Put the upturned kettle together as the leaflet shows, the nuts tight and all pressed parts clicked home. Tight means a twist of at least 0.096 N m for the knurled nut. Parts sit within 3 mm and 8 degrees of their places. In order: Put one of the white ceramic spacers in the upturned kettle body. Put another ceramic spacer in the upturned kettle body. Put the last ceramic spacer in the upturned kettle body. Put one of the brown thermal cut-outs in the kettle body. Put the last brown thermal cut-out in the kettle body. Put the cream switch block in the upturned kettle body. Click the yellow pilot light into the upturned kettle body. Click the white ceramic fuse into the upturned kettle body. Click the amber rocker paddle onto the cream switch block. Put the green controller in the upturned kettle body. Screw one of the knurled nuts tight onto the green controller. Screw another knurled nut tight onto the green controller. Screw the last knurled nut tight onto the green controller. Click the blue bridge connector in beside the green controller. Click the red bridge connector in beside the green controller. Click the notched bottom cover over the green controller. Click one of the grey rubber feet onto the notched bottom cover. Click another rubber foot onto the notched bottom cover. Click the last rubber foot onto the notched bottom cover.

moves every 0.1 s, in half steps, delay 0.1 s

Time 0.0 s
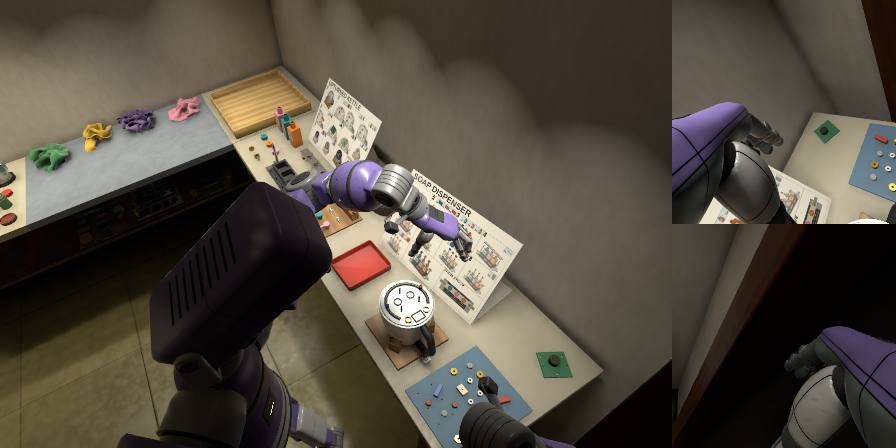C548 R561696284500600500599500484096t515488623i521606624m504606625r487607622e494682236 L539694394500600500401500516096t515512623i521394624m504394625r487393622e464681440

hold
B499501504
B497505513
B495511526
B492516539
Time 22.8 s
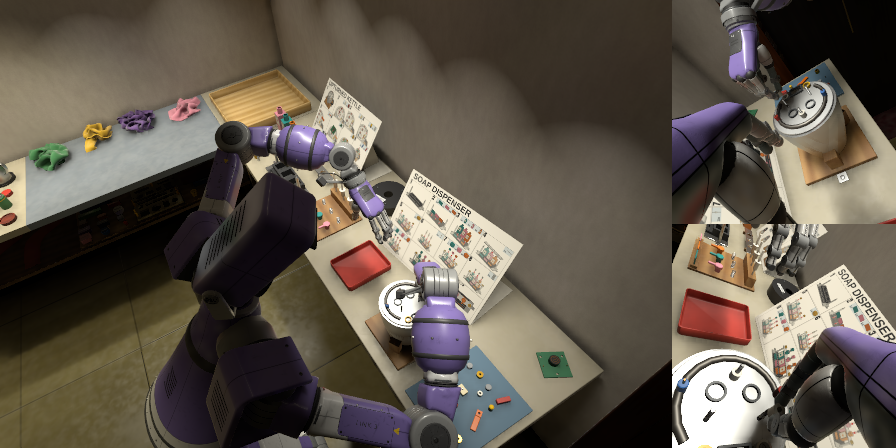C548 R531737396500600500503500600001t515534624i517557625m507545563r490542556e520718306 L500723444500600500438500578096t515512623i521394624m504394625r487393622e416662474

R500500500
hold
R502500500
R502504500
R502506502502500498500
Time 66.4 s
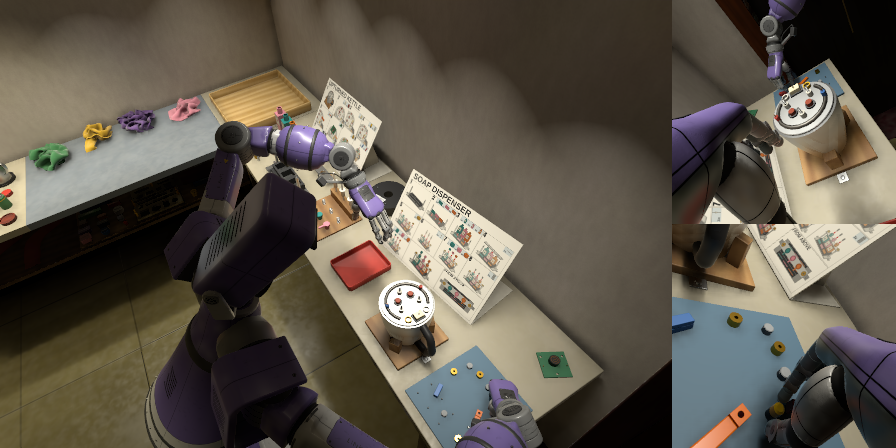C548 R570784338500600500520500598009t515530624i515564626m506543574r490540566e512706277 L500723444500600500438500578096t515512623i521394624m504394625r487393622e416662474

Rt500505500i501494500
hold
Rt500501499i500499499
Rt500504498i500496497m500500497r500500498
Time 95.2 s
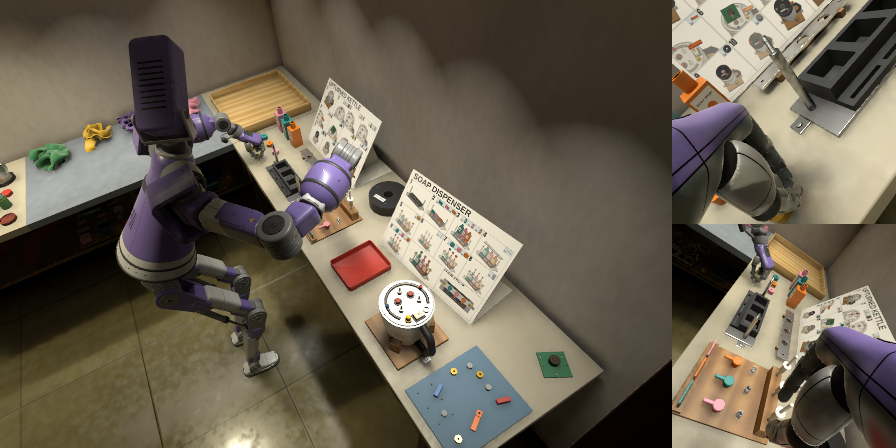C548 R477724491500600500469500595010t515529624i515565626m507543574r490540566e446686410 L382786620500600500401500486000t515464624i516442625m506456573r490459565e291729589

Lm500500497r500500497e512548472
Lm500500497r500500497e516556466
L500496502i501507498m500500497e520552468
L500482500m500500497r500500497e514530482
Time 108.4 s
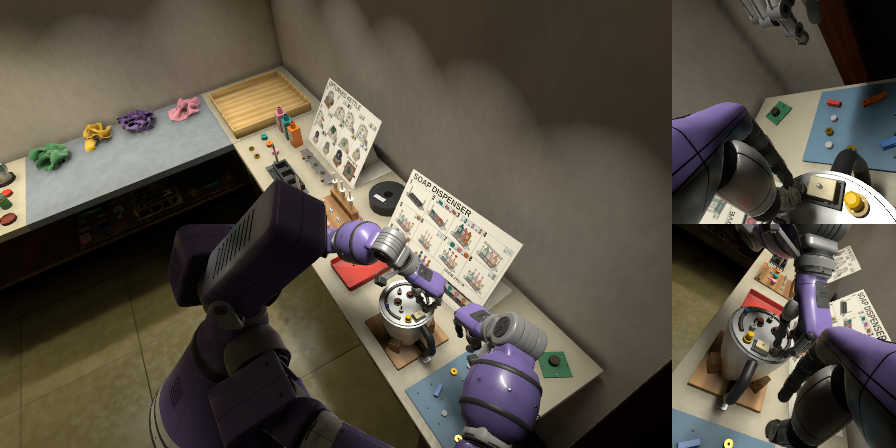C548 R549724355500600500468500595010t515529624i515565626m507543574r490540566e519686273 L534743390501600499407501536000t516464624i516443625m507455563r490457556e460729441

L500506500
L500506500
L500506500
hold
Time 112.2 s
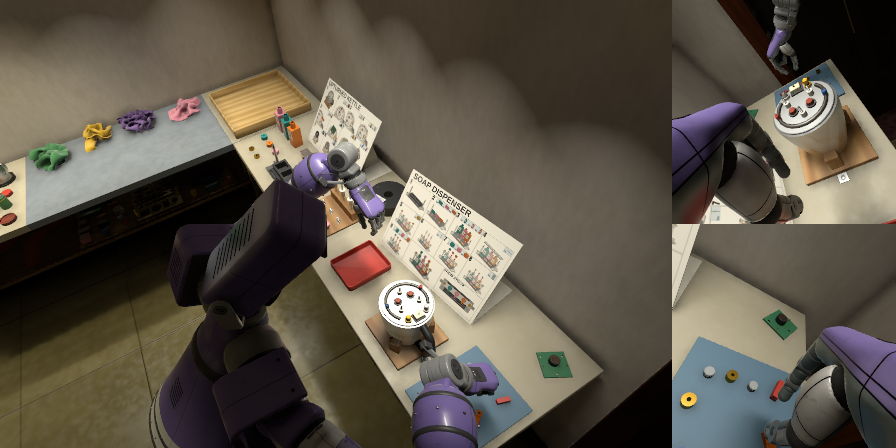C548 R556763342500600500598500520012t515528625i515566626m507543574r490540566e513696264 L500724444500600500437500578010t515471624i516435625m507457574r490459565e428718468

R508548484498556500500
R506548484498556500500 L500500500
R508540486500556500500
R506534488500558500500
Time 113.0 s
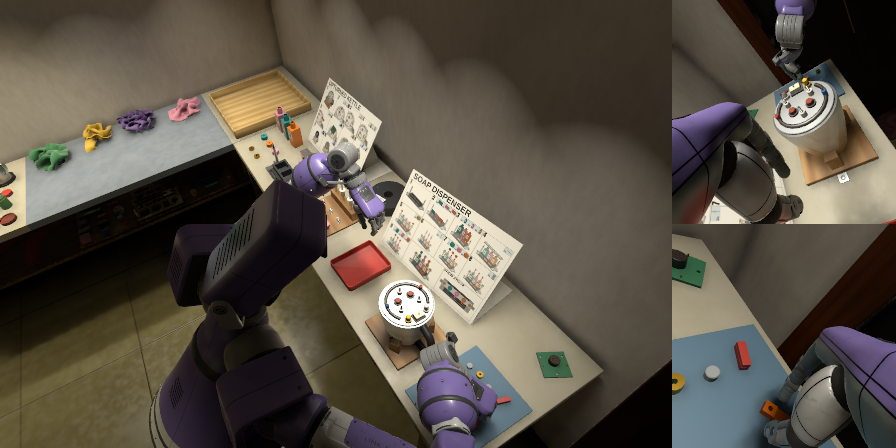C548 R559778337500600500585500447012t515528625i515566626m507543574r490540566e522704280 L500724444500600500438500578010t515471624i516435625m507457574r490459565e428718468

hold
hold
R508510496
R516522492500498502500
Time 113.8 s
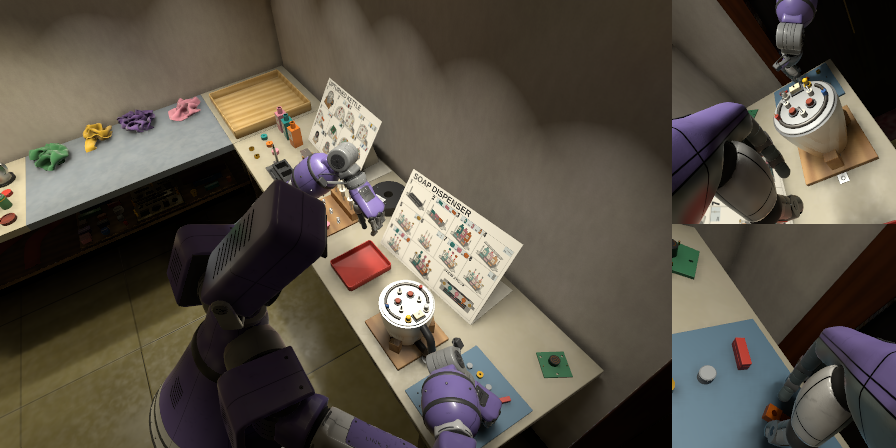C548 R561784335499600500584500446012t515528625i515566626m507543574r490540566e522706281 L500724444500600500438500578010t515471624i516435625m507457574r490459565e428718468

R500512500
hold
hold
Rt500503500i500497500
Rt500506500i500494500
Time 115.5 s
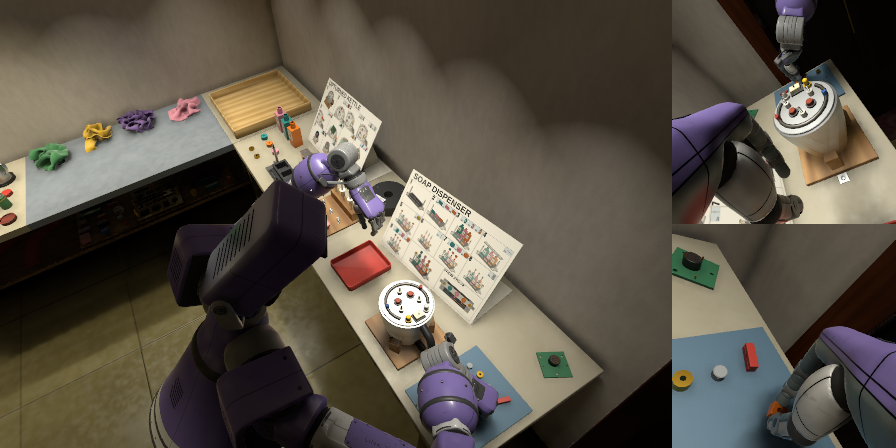C548 R559777339500600500590500457001t515535625i516558626m507544569r490541561e522704280 L500724444500600500438500578010t515471624i516435625m507457574r490459565e428719468

R461414561500460500500e506468504
R459416563500460502500m500500497r500501497e508468510
R459414563500460502500e508468512
R461412563500460502500m500500497r500501498e510464518
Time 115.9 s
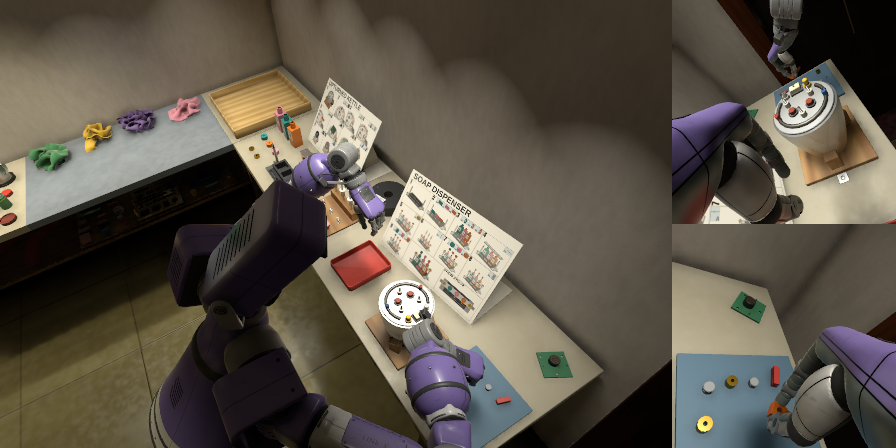C548 R550759352500600500599500485001t515535624i516559626m507544566r490541558e523697281 L500724444500600500438500578010t515471624i516435625m507457574r490459565e428719468

R459416563500460502500e512464522
R455422569500460500500e514466532
R451434575500460500500m500501499r500501499e515470544
R447458585500460500500e517476560
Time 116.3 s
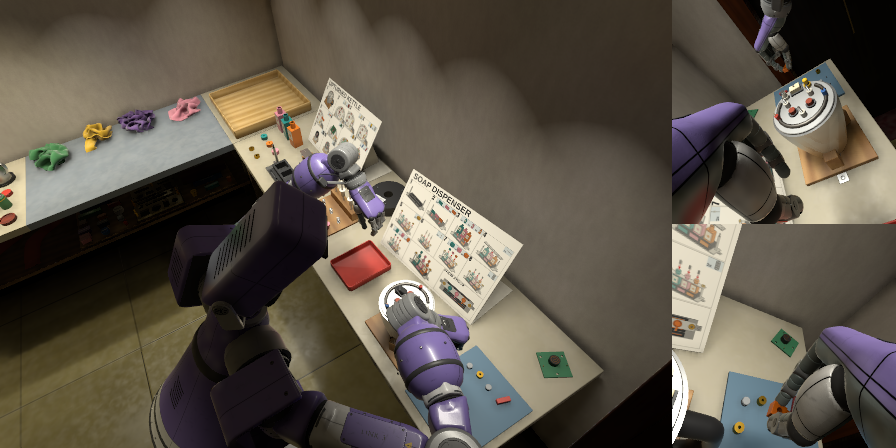C548 R541742366500600500599500514001t515535624i516559626m507544563r490542556e526690286 L500724444500600500438500578010t515471624i516435625m507457574r490459565e429719468

R443484589500460502500e519490564
R451496579502460502500e513498554
R463506559502464502500e507502536
R480500532502476500500
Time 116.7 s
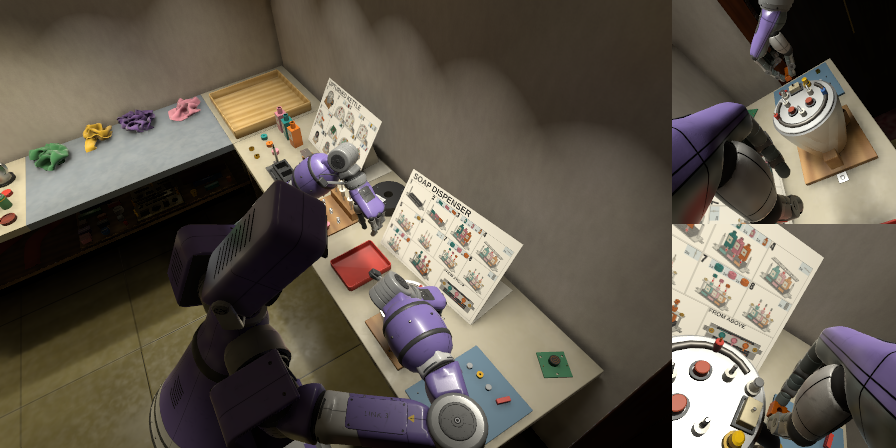C548 R530739382500600500591500541002t515535624i516559626m507545563r490543556e529687298 L500724444500600500438500578010t515471624i516435625m507457574r490459565e429719468

R492502510
hold
hold
R500504500498506496500t503514495i502486495
R498508502496508494500t503516495i502485495
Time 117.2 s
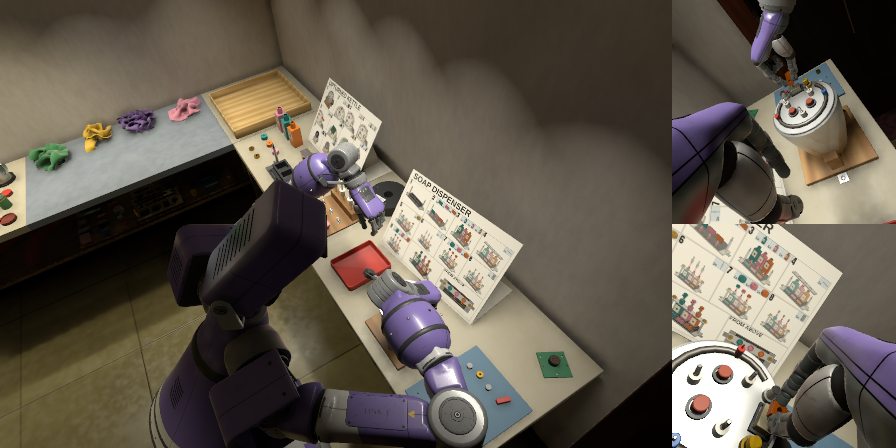C548 R529739385500600500588500548002t515535624i516559626m507545563r490543556e529687300 L500724444500600500438500578010t515471624i516435625m507457574r490459565e428719468

R498510502496506494500
R500508500i502484494
R500512500
R500514500
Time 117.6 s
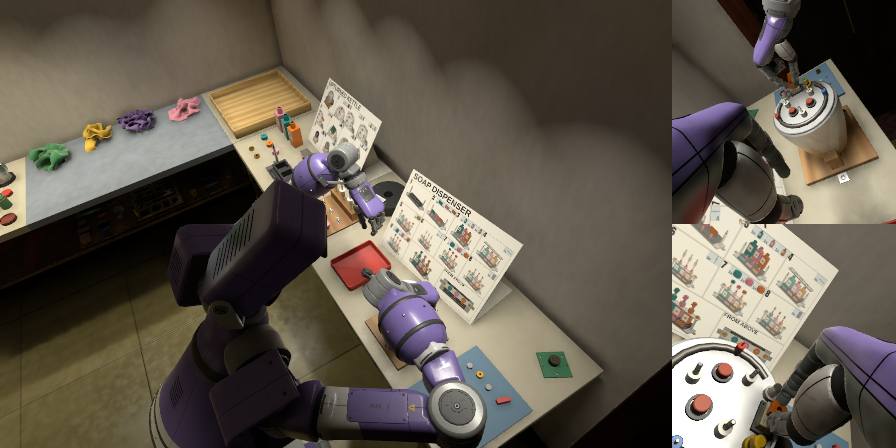C548 R529740385503600498590498544001t516536624i516559626m507545563r490543556e530687303 L500724444500600500438500578010t515471624i516435625m507457574r490459565e428719468

R500514500
R500512500
hold
hold
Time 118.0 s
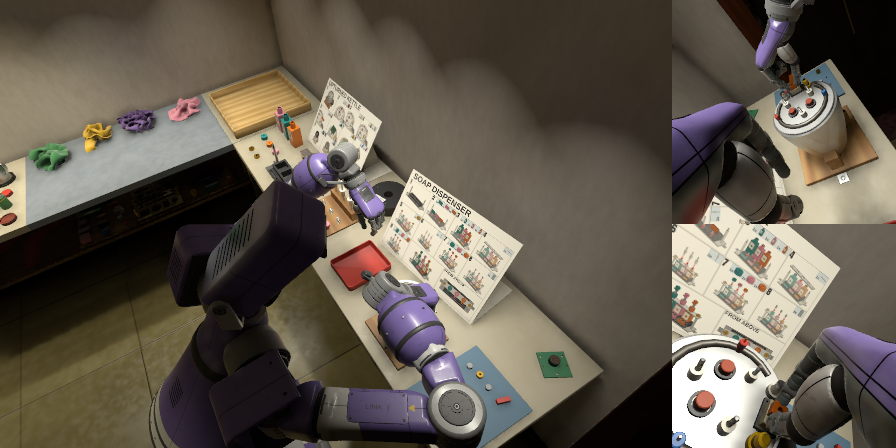C548 R528742385504600498590497544001t516535625i516558626m507545563r490543556e530689304 L500724444500600500438500578010t515471624i516435625m507457574r490459565e428719468

R502502500
R500496500
hold
hold
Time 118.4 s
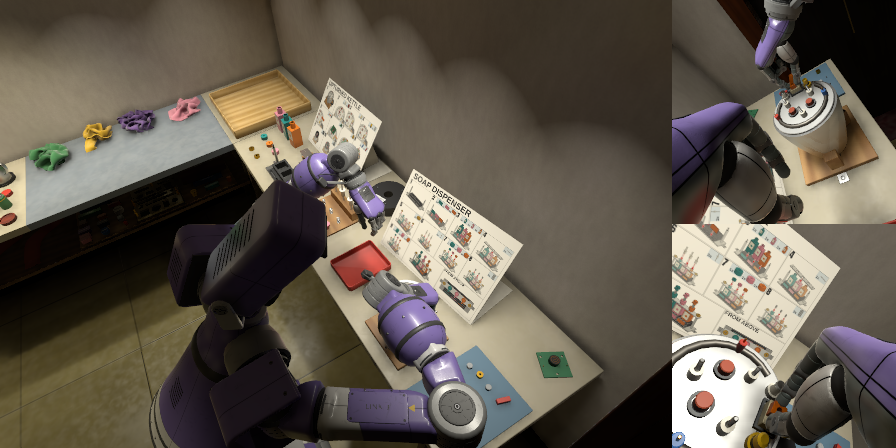C548 R528742385503600498590498544002t516535625i516558626m507545563r490543556e530688304 L500724444500600500438500578010t515471624i516435625m507457574r490459565e428719468

R500498500
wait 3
Rt500508498i501492498
Rt499500500i500499500
Rt500499500i500501500
Rt500499500i500501500
Rt501498499i500502499
Rt500498499i499503499
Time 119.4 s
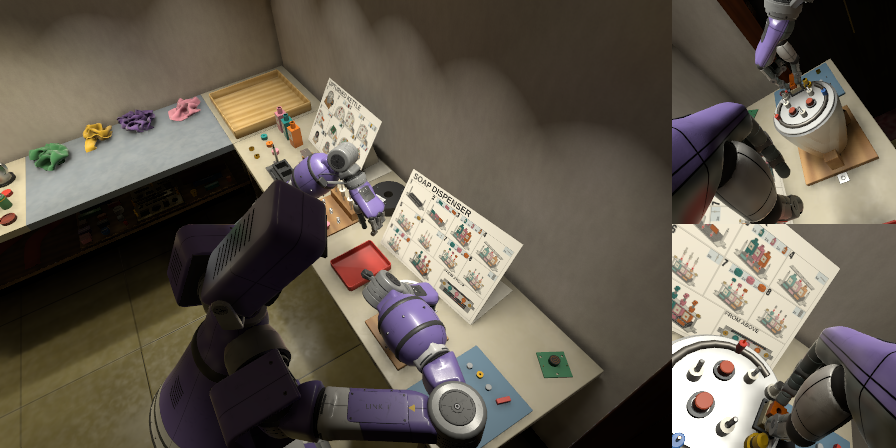C548 R528741385503600498590498544005t516532625i516560626m507545563r490543556e530688303 L500724444500600500438500578010t515471624i516435625m507457574r490459565e428719468

Rt500497500
Rt500498500m500500502r500499502
R506492498500502500500t499499500i500501500m500497504r500499505
R512478494500506500500m500497504r500499505
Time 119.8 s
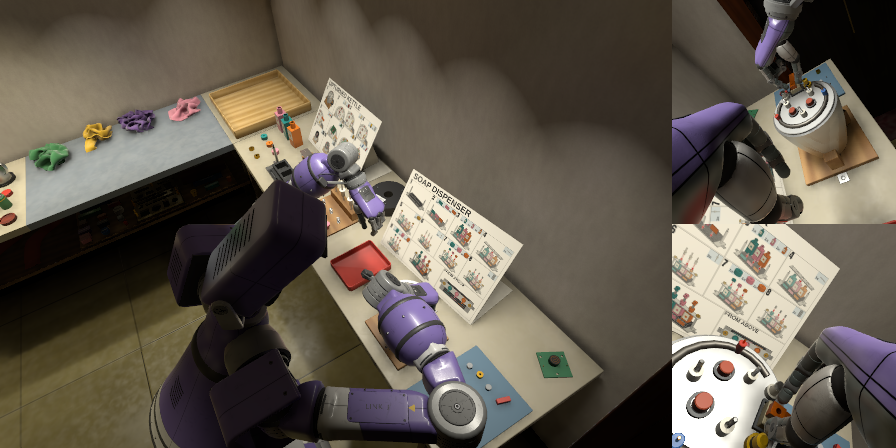C548 R529741385503600498590498544008t516530624i515563625m507545564r490542557e530688303 L500724444500600500438500578010t515471624i516435625m507457574r490459565e428719468

R532466482500510500500t499500500m500498504r500499505
R559464465500516502500m499502505r500499504
R577484453502520502500m499501505r500499504e489492450
R583512451502522500500m500501503
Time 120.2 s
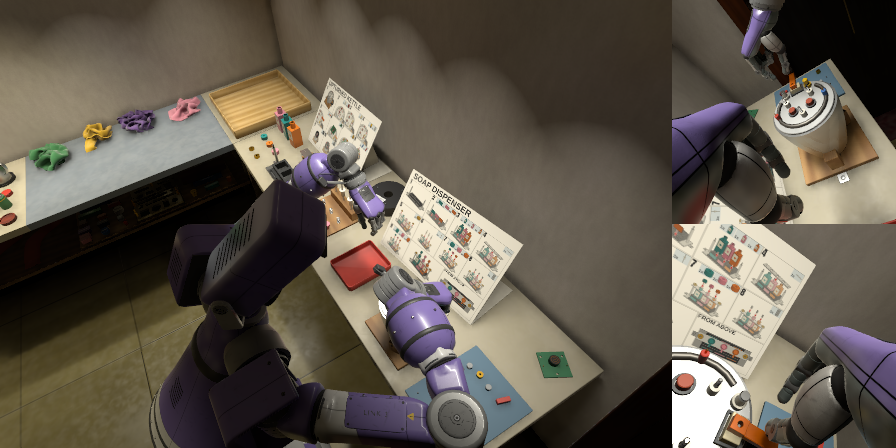C548 R537735380502600498593499536008t515530624i515564625m506543569r490541563e529686299 L500724444500600500438500578010t515471624i516435625m507457574r490459565e428719468

R583538453502522500500m500500502r500500502
R579554455500522500500m500500502
R577558455500522500500m500500502
R573558457502522500500m500501502e494522482
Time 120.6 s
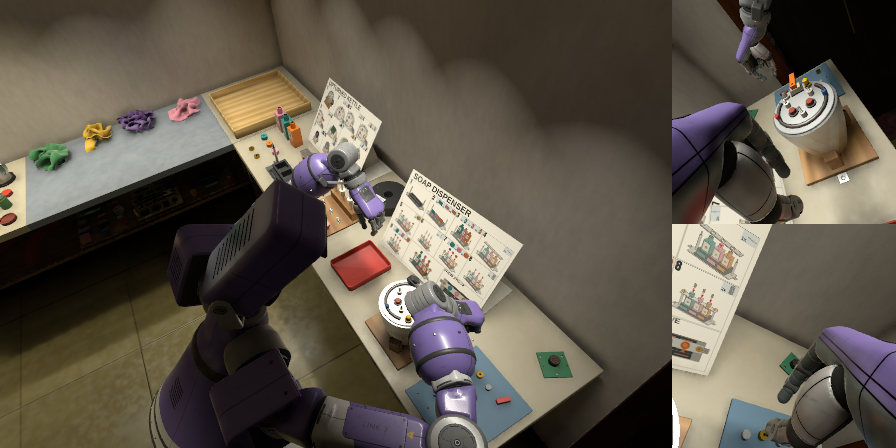C548 R554743371501600498598499521008t515530624i515564625m506543573r490540566e527689291 L500724444500600500438500578010t515471624i516435625m507457574r490459565e428719468

R575560455502522500500e494520484
R575558457502522498500e496524490
R575558457502522500500e498524496
R575558457502522500500e500522502
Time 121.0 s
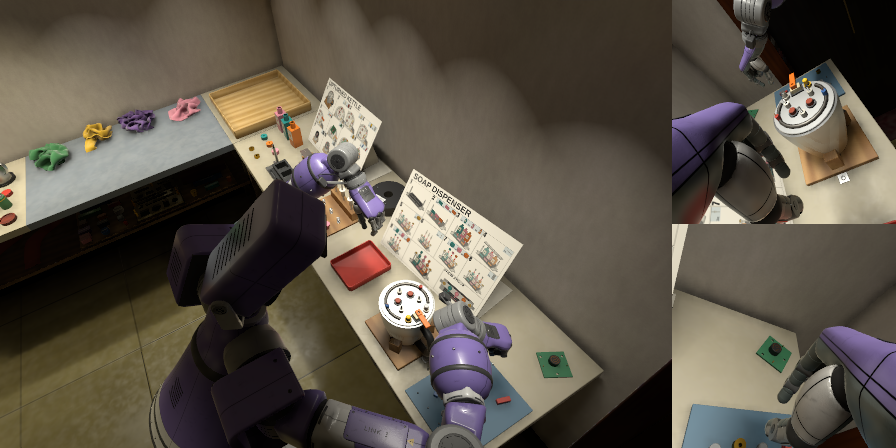C548 R570755362501600499600499505009t515530624i515564625m506544574r490540566e526694288 L500724444500600500437500578010t515471624i516435625m507457574r490459565e428718468

R573558459500522500500
R569564459500522500500
R550562471502522498500
R524558486502522498500
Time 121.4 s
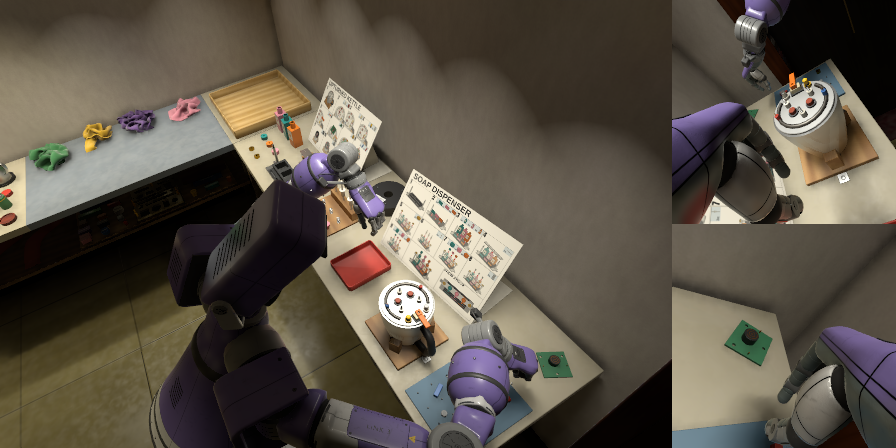C548 R585768353499600500599501489009t515530624i515564625m506544574r490540566e527699290 L500724444500600500438500578010t515471624i516435625m507457574r490459565e428719468

R506544498500518500500
R500520502
hold
hold
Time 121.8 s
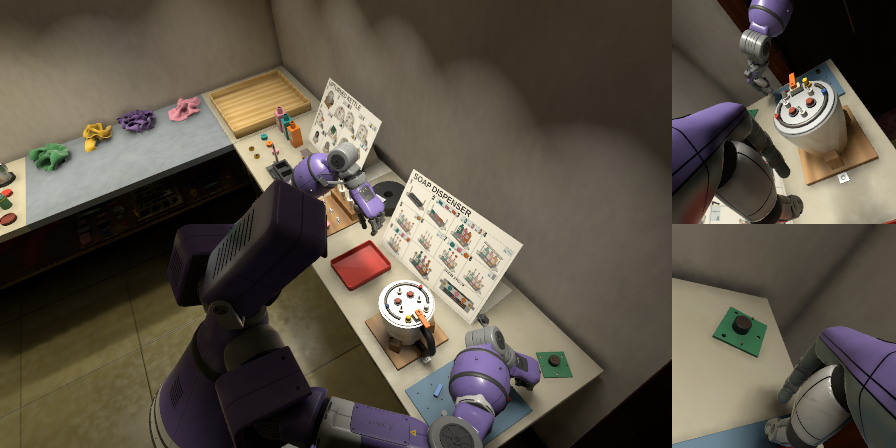C548 R587775352500600500598500479009t515530624i515564625m506544574r490540566e527704294 L500724444500600500438500578010t515471624i516435625m507457574r490459565e428719468

B501500500
B510500500
B525500499
R504504504500500500500 B540500498
R508506504 B549499498
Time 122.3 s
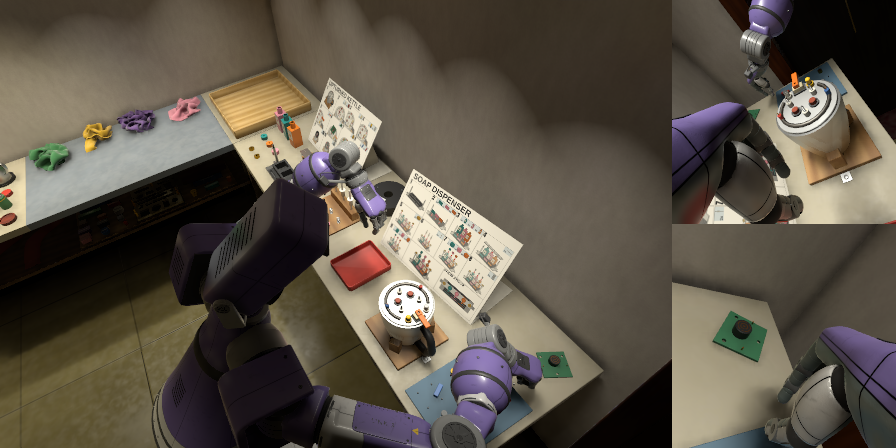C548 R589775353500600500598500479009t515530624i515564625m506544574r490540566e531704295 L503724445501600500438500578010t515471624i516435625m507457574r490459565e432719470

B549499499
B542500499
B526500499
hold
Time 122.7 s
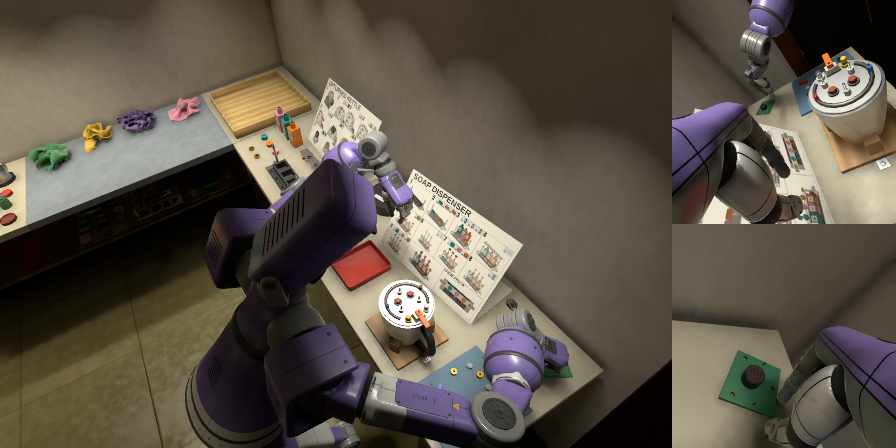C548 R608776362500600500598500478009t515530624i515564625m506544574r490540566e548704304 L523725455500600500438500578010t515471624i516435625m507457574r490459565e450719479

hold
hold
hold
hold
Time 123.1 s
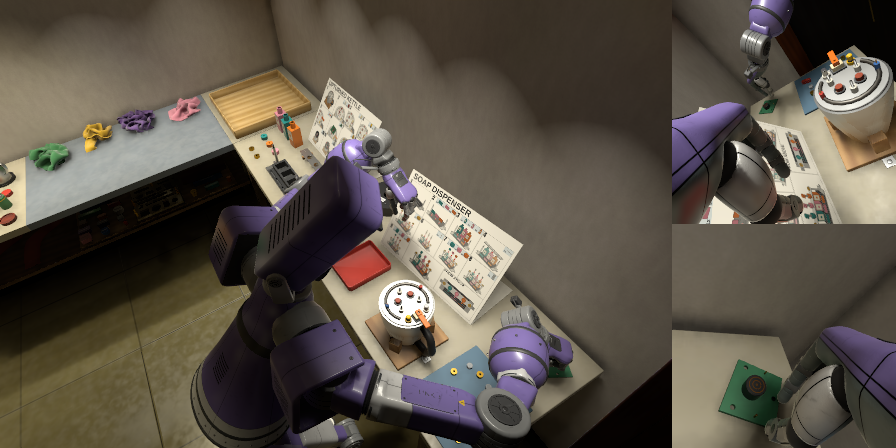C548 R609775363500600500598500478009t515530624i515564625m506544574r490540566e550704305 L523724455500600500438500579010t515471624i516435625m507457574r490459565e452719480

hold
hold
R510504508t500498500i500502500
R524510518t500492500i500508500
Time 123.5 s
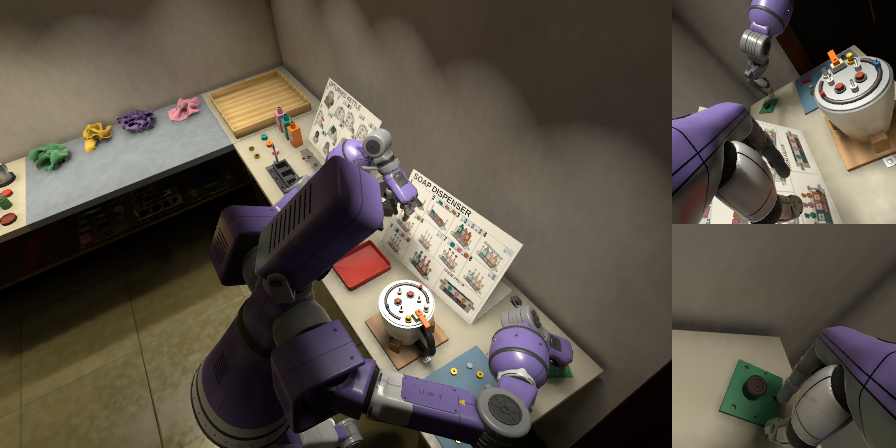C548 R610775363500600500598500478009t515530624i515564625m506544574r490540566e550704305 L524724456500600500438500578010t515471624i516435625m507457574r490459565e452719480

R532518522t500491500i500509500
R532520522500498500500
R520512514
hold
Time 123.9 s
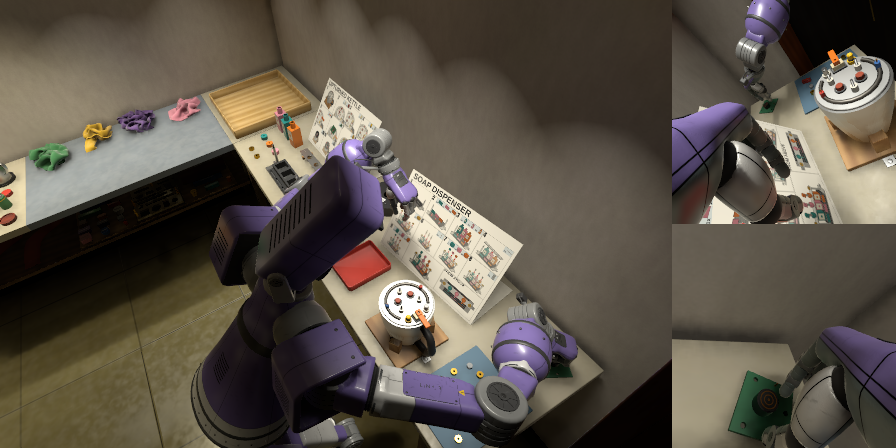C548 R615779367499600500598501479021t515522624i515572625m506544574r490540566e551706312 L524724456500600500438500578010t515471624i516435625m507457574r490459565e452719480

R500500500
hold
R502502498
R512510496
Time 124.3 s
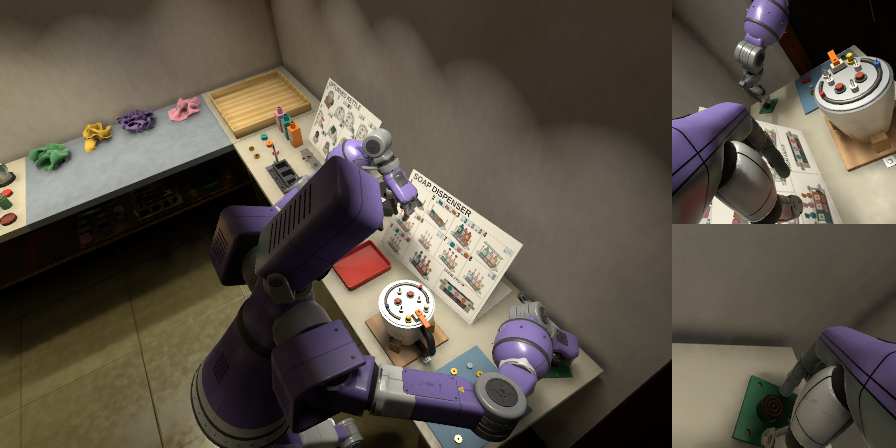C548 R616779368500600500598500479022t515521624i515573625m506544574r490540566e551707313 L524724456500600500438500578010t515471624i516435625m507457574r490459565e452719480

R520516494
R518520496
R512520498500500498500
R506522498
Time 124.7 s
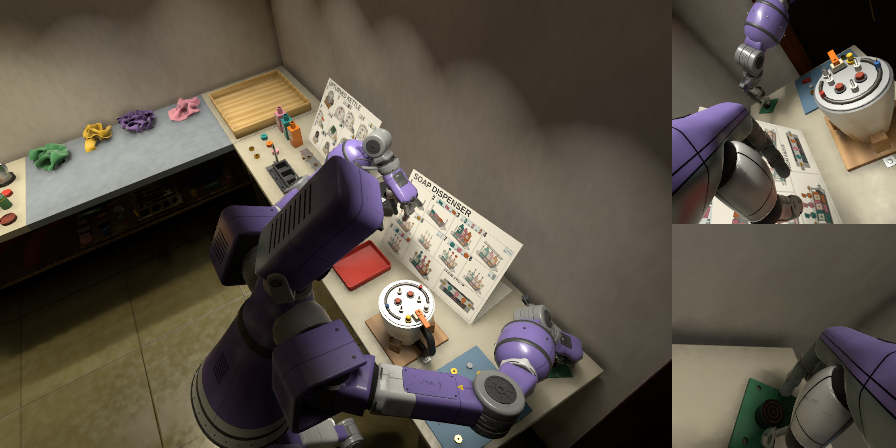C548 R619782367500600500598500479022t515521624i515573625m506544574r490540566e551709315 L524724456500600500438500578010t515471624i516435625m507457574r490459565e452719480

R502522498
hold
R500504502
hold
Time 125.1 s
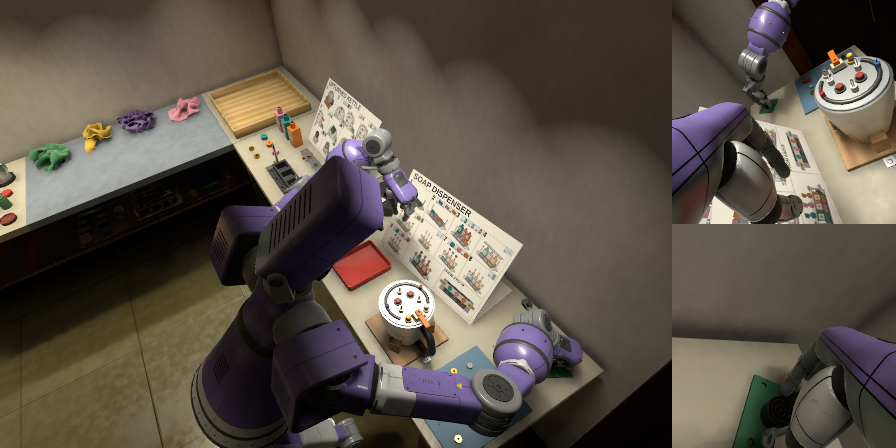C548 R620786367500600500598500479022t515521624i515573625m506544574r490540566e551711317 L524724456500600500438500578010t515471624i516435625m507457574r490459565e452719480

hold
Rt500503500i500498500
Rt500506500i500496500
Ri500496500
Rt500505500i500496500
Rt500504500i500496500
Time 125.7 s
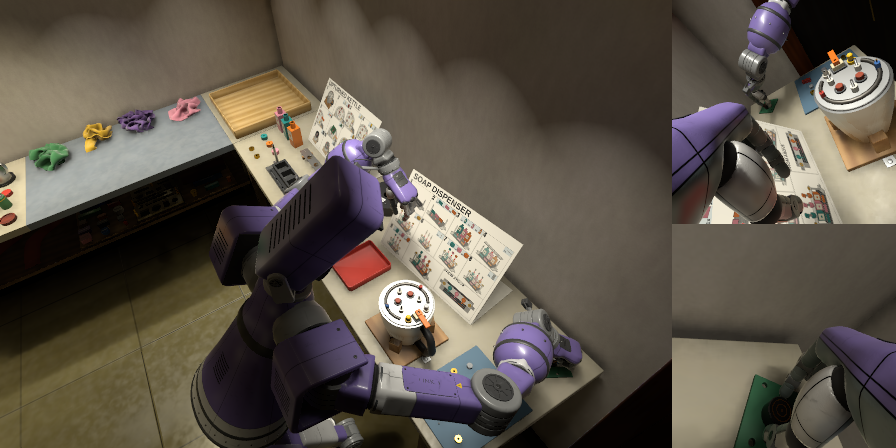C548 R620786367500600500598500479016t515525624i516570625m506544574r490540566e551711317 L524724456500600500438500578010t515471624i516435625m507457574r490459565e452719480

Rt500504500i500496500
Rt500500499i500499500
Rt500504499i500495499m500500499
Rt501509498i501491498m500500497r500500497
Rt501511497i501490497
R500498500t501511497i501490497m500500497r500500497
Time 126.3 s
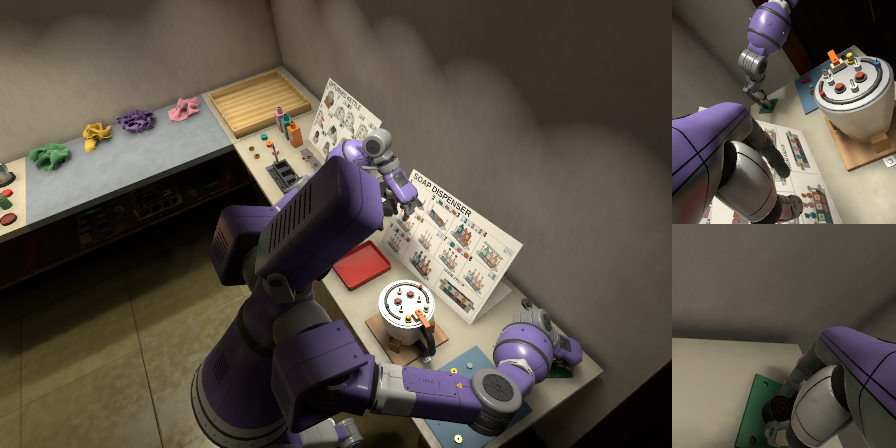C548 R620786367500600500598500479012t515528624i515567625m506544573r490540565e551711317 L524724456500600500438500578010t515471624i516435625m507457574r490459565e452719480

R500482500i501490497m500500497r500500497
R498466500m500500497
R494460504500488500500m500500497r500500497e502472480
R490462506500476500500
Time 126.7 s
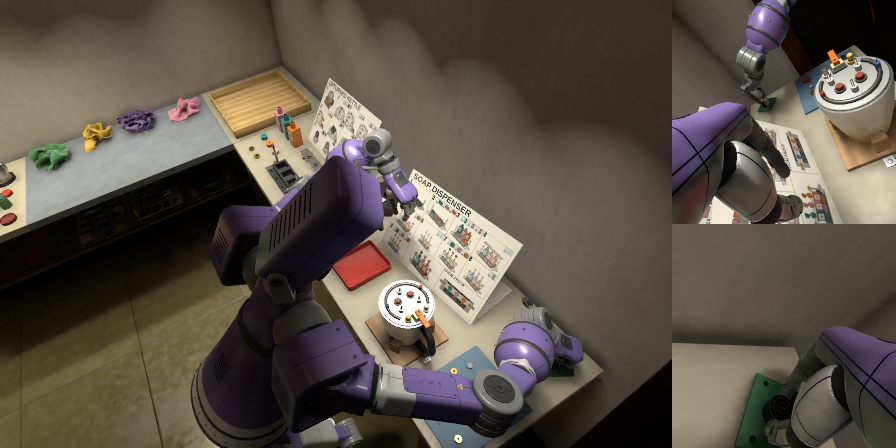C548 R620782367501600500598499479011t515529624i515566625m507544569r490541561e551709315 L524724456500600500438500578010t515471624i516435625m507457574r490459565e452719480

R480464512500460500500m500500497r500501497
R470468518500448502500
R464466522502444502500t500510498m500500497r500501498
R462464522502442500500
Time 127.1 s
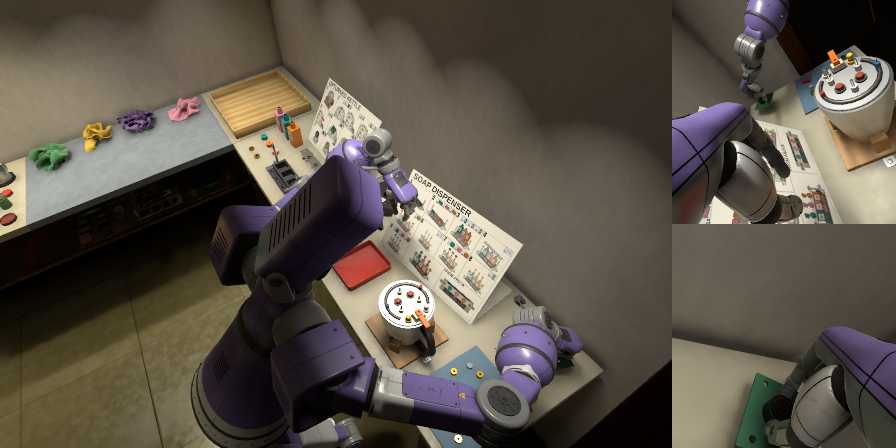C548 R616775369500600500600500506011t515529624i515566625m507544566r490541558e551704308 L524724456500600500438500578010t515471624i516435625m507457574r490459565e452718480

R460466524500442500500m500501498r500501499e490476460
R460466524500442500500e494474470
R460466524500442502500
R460466524500442502500
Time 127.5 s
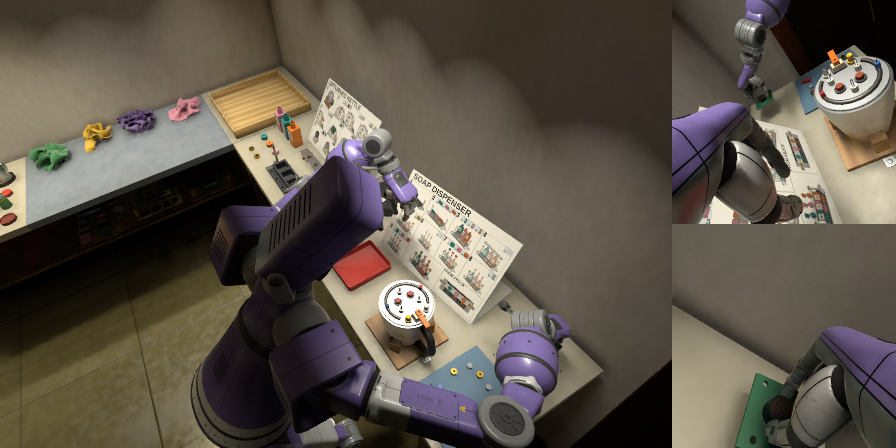C548 R608768374501600500589499546012t515529624i515566625m507545563r490542556e549700300 L524724456500600500438500578010t515471624i516435625m507457574r490459565e452719480

R460462524502442502500
R460464524502442502500
R460464524500442500500
R458466524500444500500
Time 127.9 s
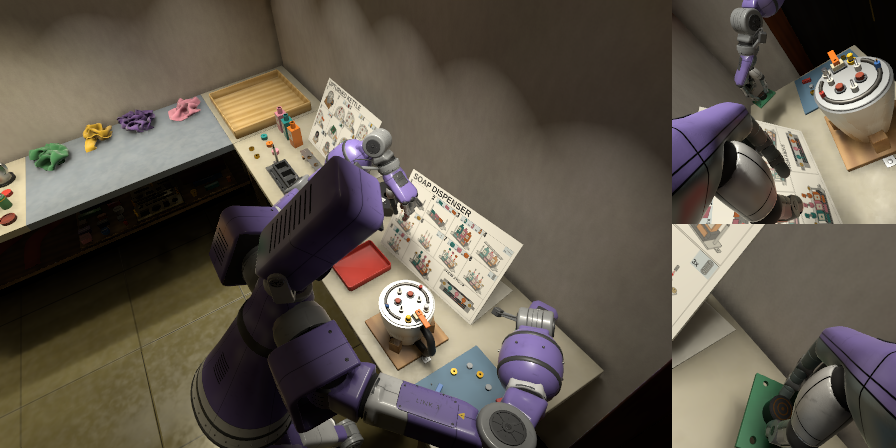C548 R599760379500600500563499578012t515529624i515566625m507545563r490543556e548697296 L524724456500600500438500578010t515471624i516435625m507457574r490459565e452719480

R458466526500442502500
R460468524500442502500e506494514
R460466524500442502500e508494520
R462464524500444502500e510496526
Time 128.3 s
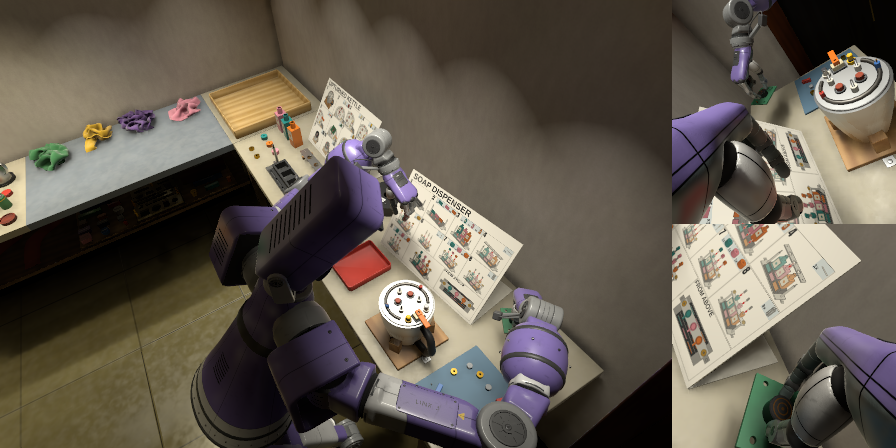C548 R590753384500600500526500597012t515529624i515566625m507545563r490543556e548696297 L524724456500600500438500578010t515471624i516435625m507457574r490459565e452719480

R460466524500442502500e512498532
R458466524500440500500
R460466524500442500500
R460466524500442500500
